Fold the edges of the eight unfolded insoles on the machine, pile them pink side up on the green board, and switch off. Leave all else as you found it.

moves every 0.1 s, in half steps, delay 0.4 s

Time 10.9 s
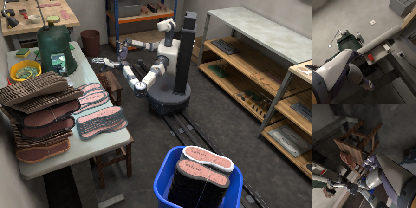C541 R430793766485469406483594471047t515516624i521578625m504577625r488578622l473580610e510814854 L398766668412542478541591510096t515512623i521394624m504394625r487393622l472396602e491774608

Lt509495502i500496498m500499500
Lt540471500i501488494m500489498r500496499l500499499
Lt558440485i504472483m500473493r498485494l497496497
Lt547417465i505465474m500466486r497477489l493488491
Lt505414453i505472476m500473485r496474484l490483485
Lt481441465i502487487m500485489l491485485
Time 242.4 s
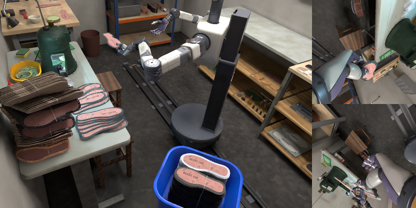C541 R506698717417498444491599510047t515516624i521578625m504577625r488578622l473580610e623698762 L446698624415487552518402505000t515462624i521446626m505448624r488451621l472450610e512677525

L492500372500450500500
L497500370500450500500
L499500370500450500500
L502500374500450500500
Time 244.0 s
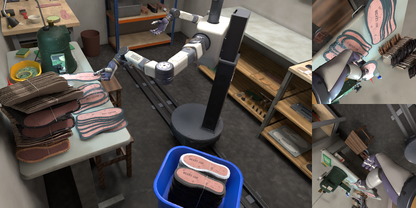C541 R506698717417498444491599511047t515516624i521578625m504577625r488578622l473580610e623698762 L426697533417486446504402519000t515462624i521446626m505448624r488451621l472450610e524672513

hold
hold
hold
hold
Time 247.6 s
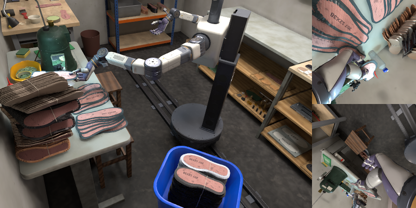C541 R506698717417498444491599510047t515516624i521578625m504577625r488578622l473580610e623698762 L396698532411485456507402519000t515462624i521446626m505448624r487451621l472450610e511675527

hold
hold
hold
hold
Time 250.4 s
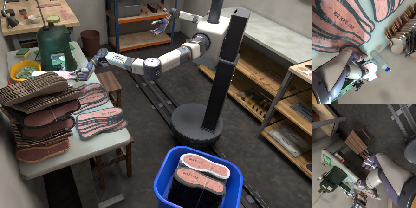C541 R506698717417498444491599510047t515516624i521578625m504577625r488578622l473580610e623698762 L395699535411485457507402519000t516461624i522446626m504448623r487450621l472450610e510676528

hold
hold
hold
hold
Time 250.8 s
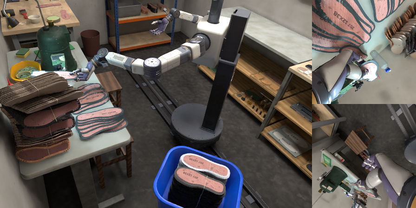C541 R506698717417498444491599510047t515516624i521578625m504577625r488578622l473580610e623698762 L395699535411485457507402519000t516461624i522446626m504448623r487450621l472450610e510676528

hold
hold
hold
hold
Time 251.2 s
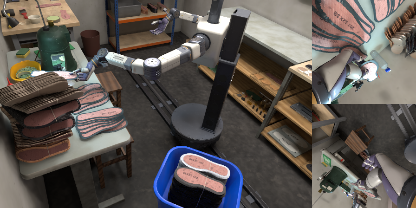C541 R506698717417498444491599510047t515516624i521578625m504577625r488578622l473580610e623698762 L395699535411485457507402519000t516461624i522446626m504448623r487450621l472450610e510676528

hold
hold
hold
hold
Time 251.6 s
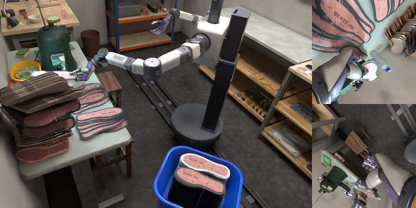C541 R506698717417498444491599510047t515516624i521578625m504577625r488578622l473580610e623698762 L395699535411485457507402519000t516461624i522446626m504448623r487450621l472450610e510676528

hold
Lr501502499
hold
hold
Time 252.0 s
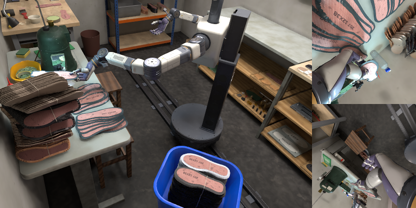C541 R506698717417498444491599510047t515516624i521578625m504577625r488578622l473580610e623698762 L395699535411485457507402519000t516461624i522446626m504448623r487450621l472450610e510676528

hold
Lr499500500
hold
hold
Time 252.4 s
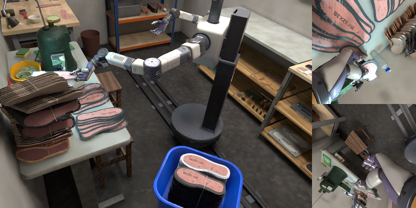C541 R506698717417498444491599510047t515516624i521578625m504578625r488578622l473580610e623698762 L395699535411485457507402519000t516461624i522446626m504448623r488450621l472450610e510676528

hold
hold
hold
Lm500501500r501500500
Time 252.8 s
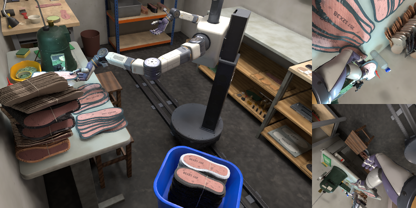C541 R506698717417498444491599510047t515516624i521578625m504577625r488578622l473580610e623698762 L395699535411485457507402519000t516462624i522446626m504448623r487450621l472450610e510676528

hold
hold
L500504500
L499506502
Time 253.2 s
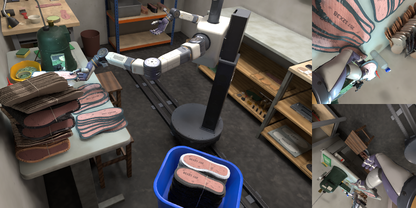C541 R506698717417498444491599510047t515516624i521578625m504577625r488578622l473580610e623698762 L395699535411485457507402519000t516462624i522446626m504448623r487450621l472450610e510676528

L497508501
L497508503
L499506502
hold
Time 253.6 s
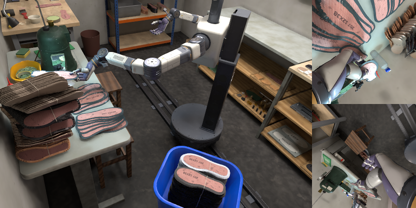C541 R506698717417498444491599510047t515516624i521578625m504578625r488578622l473580610e623698762 L395700535411485457507402519000t516462624i522446626m504448623r488450621l472450610e510676528

hold
hold
hold
hold
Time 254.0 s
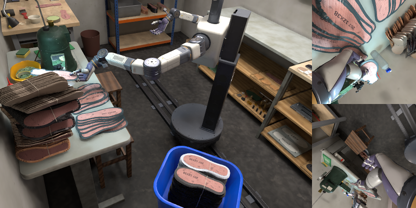C541 R506698717417498444491599510047t515516624i521578625m504578625r488578622l473580610e623698762 L395701535411485457507402519000t516462624i522446626m504448623r488450621l472450610e510677528

Lt498489496m500500501
hold
hold
hold
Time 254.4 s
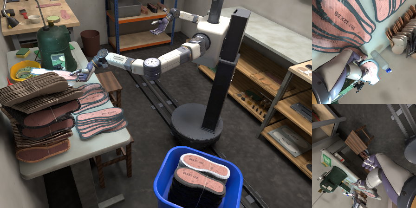C541 R506698717417498444491599510047t515516624i521578625m504577625r488578622l473580610e623698762 L395701535411485457507402519000t516461623i522445626m504448623r488450621l472450610e510677528

Lt499489496m500502498
hold
hold
hold
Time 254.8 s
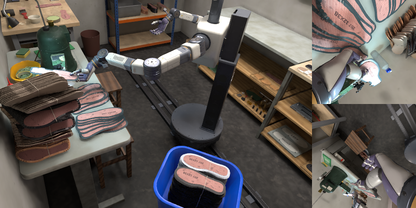C541 R506698717417498444491599510047t515516624i521578625m504578625r488578622l473580610e623698762 L395701535411485457507402519000t515461623i522445626m504447625r488450621l472450610e510677528

hold
hold
hold
hold
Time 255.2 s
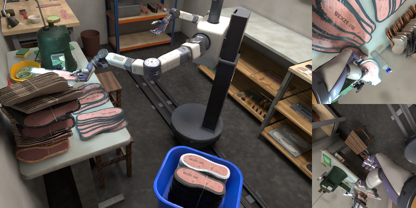C541 R506698717417498444491599510047t515516624i521578625m504577625r488578622l473580610e623698762 L395701535411485457507402519000t515461623i522445626m504447624r488450621l472450610e510677528

hold
hold
hold
hold
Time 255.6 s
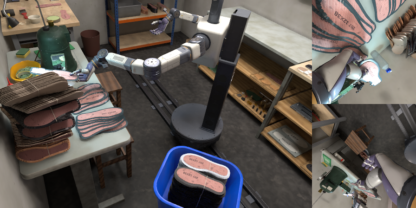C541 R506698717417498444491599510047t515516624i521578625m504577625r488578622l473580610e623698762 L395701535411485457507402519000t515461623i522445626m504447624r488450621l472450610e510677528

L501494496
L503488492
L505484485t500489496i498509497
L507486481
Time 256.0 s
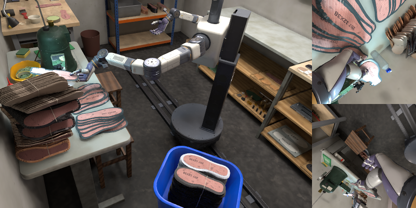C541 R506698717417498444491599510047t515516624i521578625m504577625r488578622l473580610e623698762 L395701535411485457507402519000t515461623i522445626m504447624r488450621l472450610e510677528

L505490480
L503494486
L503498492
hold
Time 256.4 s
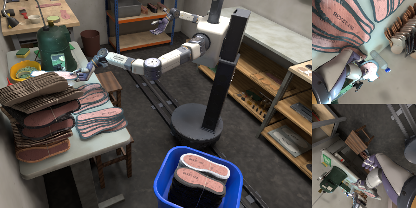C541 R506698717417498444491599510047t515516624i521578625m504577625r488578622l473580610e623698762 L396699534411486457507402519000t515461623i521446626m504447624r488449621l472450610e511676526

hold
hold
hold
hold
